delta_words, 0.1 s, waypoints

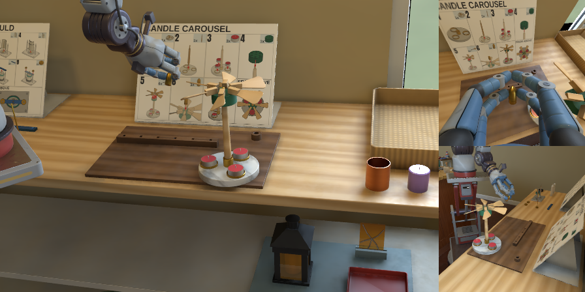R -153 475 1362, 40 63 66, 88 -7 -47, 0, tips 18 -7 146, 18 6 146, -18 15 146, -18 -13 146. Base. Camera 731, -3 45 89, 100 7 0

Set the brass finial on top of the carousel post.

R right 57 up 50 near 34 tipaway 19 cw 1 tipright 10t500502499i500497499m500496499r500504498 B500500500
